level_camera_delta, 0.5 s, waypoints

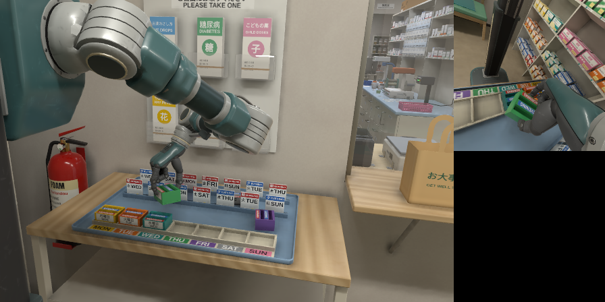R -167 410 967, 3 100 -7, -83 -1 -55, 35, tips 16 12 124, 15 80 125, 6 45 63, -10 41 57, -22 41 51. Base. Camera 527, 1 28 96, 100 -3 0

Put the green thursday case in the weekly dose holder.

R542507453495430495485t500519497i502482497m500500499r500501499l500500500 B500500500
